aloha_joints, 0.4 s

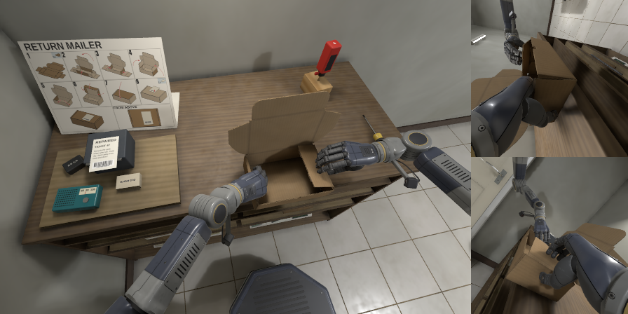R joints 63 47 -85 73 126 -72 -97, 462 -120 898, 10 64 -76, 2 76 64, 42, tips 15 19 124, 21 76 125, 4 76 125, -12 76 122, -28 78 109. L joints 67 55 -109 97 82 -26 -86, 491 103 847, 64 -12 -76, 7 99 -10, 16, tips 15 -31 124, 21 -61 125, 4 -61 125, -13 -61 122, -27 -64 109. Torso joints 594. Base. Camera 239 217 1473, 48 -12 -87, -20 -98 2
[1.164, 0.956, -1.900, 1.702, 1.427, -0.461, -1.503, 0.16, 0.015, -0.031, 0.124, 0.021, -0.061, 0.125, 0.004, -0.061, 0.125, -0.013, -0.061, 0.122, -0.027, -0.064, 0.109, 1.095, 0.825, -1.478, 1.279, 2.206, -1.261, -1.701, 0.44, 0.015, 0.019, 0.124, 0.021, 0.076, 0.125, 0.004, 0.076, 0.125, -0.012, 0.076, 0.122, -0.028, 0.078, 0.109, 0.594, 0.000, 0.000, 0.000]

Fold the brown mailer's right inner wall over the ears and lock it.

[1.163, 0.956, -1.899, 1.701, 1.426, -0.462, -1.502, 0.14, 0.016, -0.034, 0.125, 0.021, -0.061, 0.125, 0.004, -0.061, 0.125, -0.013, -0.062, 0.122, -0.027, -0.064, 0.109, 1.135, 0.882, -1.570, 1.478, 1.969, -1.039, -1.630, 0.43, 0.015, 0.018, 0.124, 0.021, 0.075, 0.125, 0.004, 0.075, 0.125, -0.012, 0.076, 0.122, -0.028, 0.078, 0.109, 0.594, 0.000, 0.000, 0.000]
